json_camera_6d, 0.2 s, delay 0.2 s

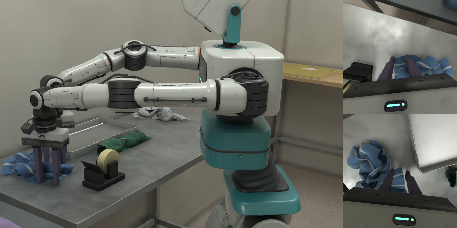R -382 160 1592, -2 97 25, 87 -11 49, 41. L -372 200 1459, -3 95 32, -98 -9 17, 41. Base. Camera 1446, 3 -96 -28
{"right": {"position": [-0.382, 0.160, 1.592], "rotation": [-0.501, -0.221, 0.837, 0.865, -0.109, 0.489], "gripper": 0.041}, "left": {"position": [-0.372, 0.200, 1.459], "rotation": [-0.194, 0.305, -0.932, -0.981, -0.089, 0.174], "gripper": 0.041}, "base": [0.000, 0.000, 0.000]}

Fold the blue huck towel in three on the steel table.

{"right": {"position": [-0.384, 0.162, 1.590], "rotation": [-0.500, -0.227, 0.835, 0.866, -0.113, 0.488], "gripper": 0.035}, "left": {"position": [-0.375, 0.201, 1.459], "rotation": [-0.194, 0.305, -0.932, -0.981, -0.089, 0.174], "gripper": 0.035}, "base": [0.000, 0.000, 0.000]}
